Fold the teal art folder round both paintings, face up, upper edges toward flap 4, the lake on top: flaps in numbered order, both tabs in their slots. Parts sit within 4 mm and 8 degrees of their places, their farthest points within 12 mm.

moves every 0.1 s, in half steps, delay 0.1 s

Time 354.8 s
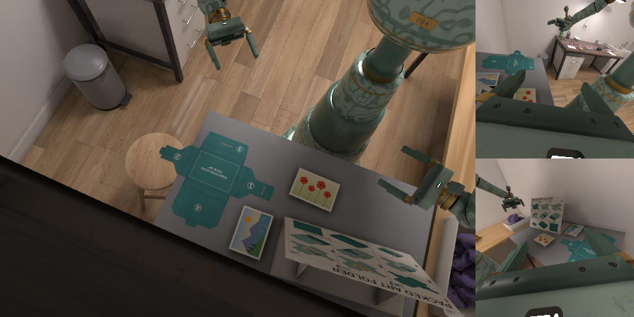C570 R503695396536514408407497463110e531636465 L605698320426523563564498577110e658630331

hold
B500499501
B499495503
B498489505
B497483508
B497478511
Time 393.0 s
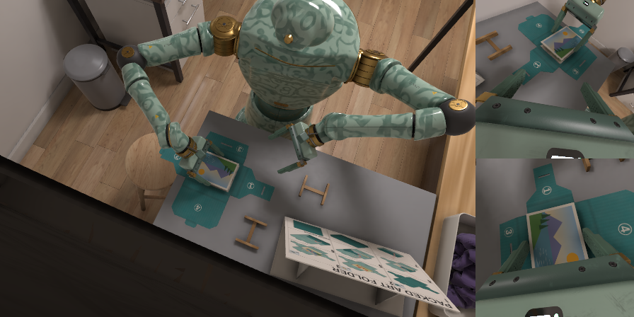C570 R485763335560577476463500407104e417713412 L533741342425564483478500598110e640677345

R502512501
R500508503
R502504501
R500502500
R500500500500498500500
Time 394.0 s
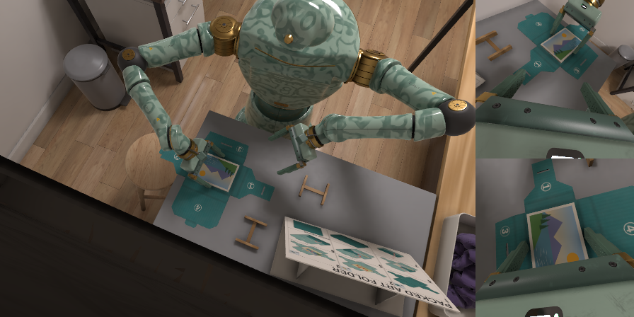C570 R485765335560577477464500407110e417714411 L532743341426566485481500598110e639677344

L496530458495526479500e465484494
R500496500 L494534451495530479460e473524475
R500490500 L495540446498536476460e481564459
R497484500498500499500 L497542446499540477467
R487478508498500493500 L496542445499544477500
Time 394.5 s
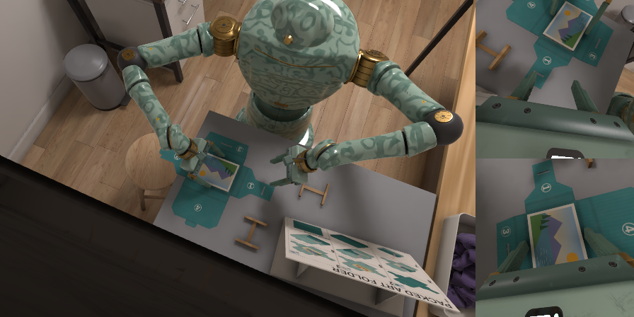C570 R485763335560576477464500407110e417714412 L531753326440580505512503599070e631685337

R472474514495500486500 L495540446500542480500
R452480522491500478500 L495530459501534486500
R444490526489500472460 L499520474500522490500
R452494522491500476460 L501508488498510496500
R467498515493500485460
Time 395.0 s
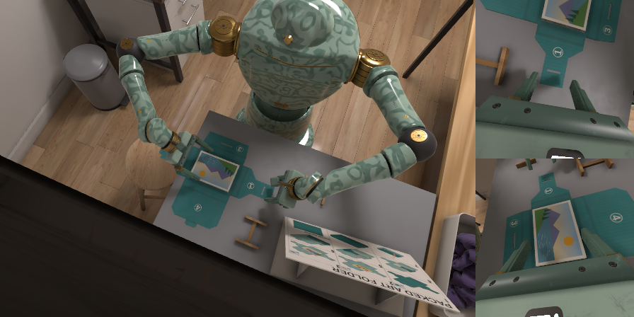C570 R473759340573562471463500407070e414717425 L530761317454586519538499593063e621693332

R484500508496500492460
R495500504500500497460
R502502501500500500469
R503506500
R502512501
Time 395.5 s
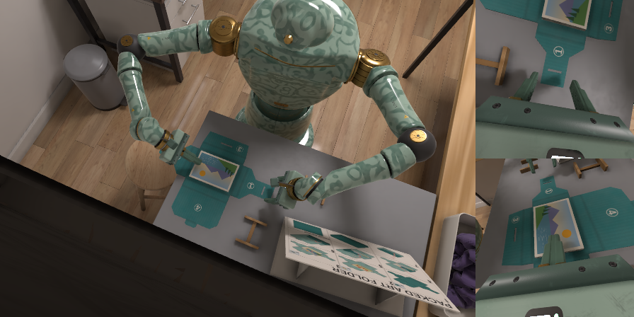C570 R471760341575559470463500407000e413718427 L531761317453586519537500593063e621693332

R500516503
R500518503
R500518500
R500512500
R500510503
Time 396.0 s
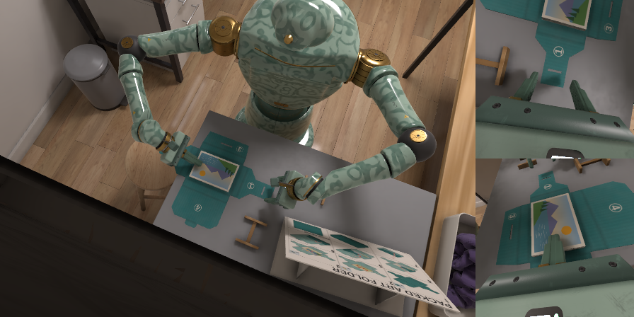C570 R472764341575559470463500407000e413719427 L531761317453586519537500593063e621693332

R499510502
hold
hold
hold
L498504499
L498512499
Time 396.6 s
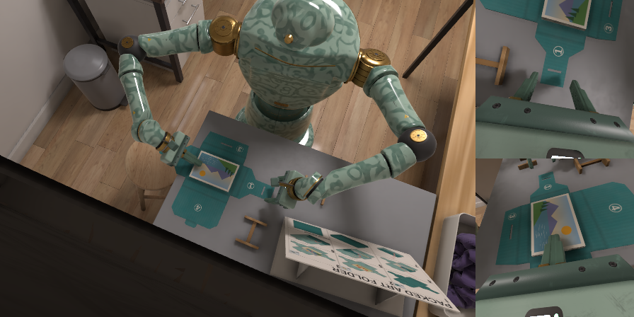C570 R471764341575558470463499407000e413719427 L531761317453586519537500593063e621693332

L500520497
L500522497
L500522500
L500520500
L500514500
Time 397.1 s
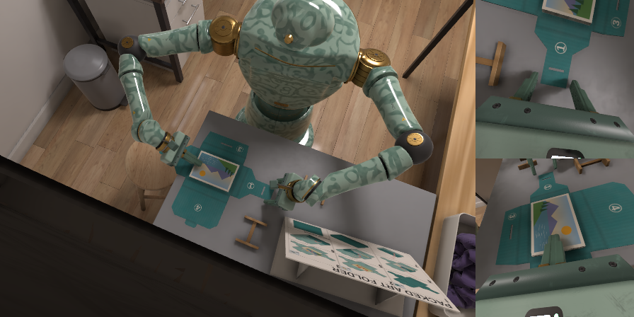C570 R471764341575558470463499407000e413719427 L531766317453586519538500593063e620696331

L500508500
hold
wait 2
L500506500500500497497
hold
L500504500500500500497
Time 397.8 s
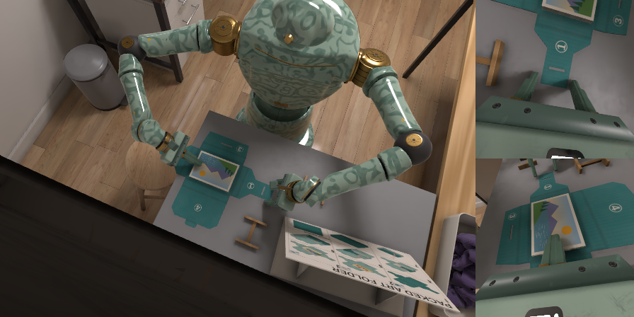C570 R471764341575558470463499407000e413719427 L531767317454587519538500593061e620697331

hold
L500504500500500500497
hold
L500504500500500500497
hold
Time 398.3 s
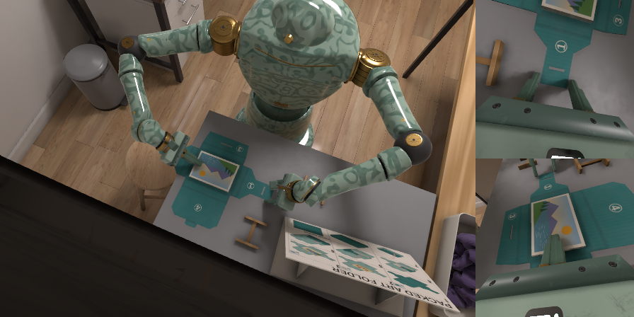C570 R471764341575558470463499407000e413719427 L531767317454587519538500593054e620697331

L498504499500500500497
hold
L498504499498500499497
hold
hold
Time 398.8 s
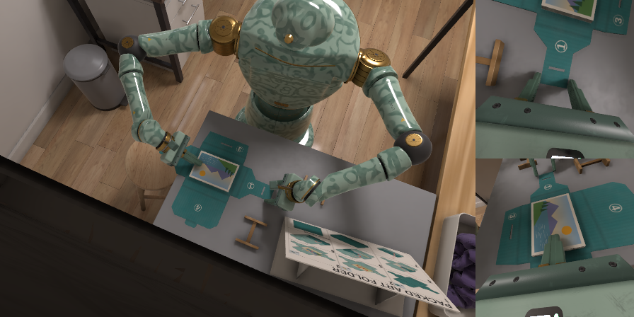C570 R471764341575558470463499407000e413719427 L531767317454587519538500593053e620697331

L500504500500500500497
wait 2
L498502499
L500500500
L500494500
L500488500
L497480500
L496474502500500497500
L493466502
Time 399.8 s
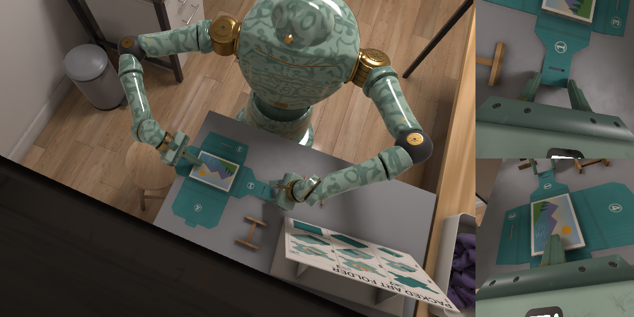C570 R471764341575558470463499407000e413719427 L531764317454587519538500593053e620694331

L490462503498500499500
L485456507498500499500
L481452509500500497500
L473450510
L468450514e473464510
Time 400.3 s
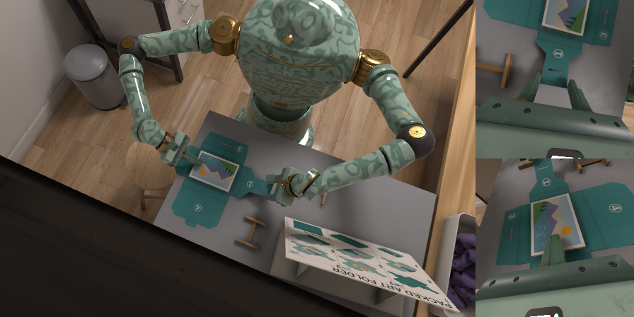C570 R471764341575558470463499407000e413719427 L528753318457588518538499593053e617688333

L461452516e470466510
L457456518e468476506
L454460518499500502500e469486505
L454466518501500506500e470492503
L449472519501500508500
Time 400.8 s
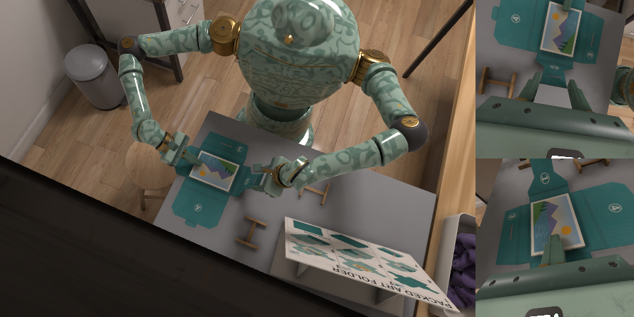C570 R471764341575558470463499407000e413719427 L518742322457588518537500593053e609682335

L443476523503500510500
L439482525505500511500
L439490525505500511500
L439498525505500511500
L439504525505500511500
